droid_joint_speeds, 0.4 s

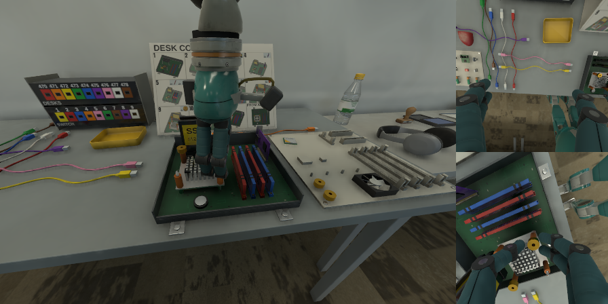R joints 98 40 -87 105 88 -75 -74, 412 -28 73, 1 0 -100, -94 34 -1, 21, tips 0 -20 146, 12 19 147, -12 18 147. L joints 99 77 -62 80 -81 107 -62, 511 372 313, 0 1 -100, 0 -100 -1, 126, tips 0 75 145, 12 -74 147, -12 -74 147. Torso joints 467. Base. Head -8 33. Camera 196 -12 235, 83 -12 -54, -14 -99 0

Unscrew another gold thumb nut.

[-0.02, 0.01, 0.02, 0.03, -0.02, -0.02, 2.03, 0.83, 0.000, 0.000, 0.000, 0.000, 0.000, 0.000, 0.000, 0.000, 0.000, 0.00, 0.00, 0.00, 0.00, 0.00, 0.00, 0.00, 0.00, 0.000, 0.000, 0.000, 0.000, 0.000, 0.000, 0.000, 0.000, 0.000, 0.000, 0.000, 0.000, 0.000, 0.00, 0.00]
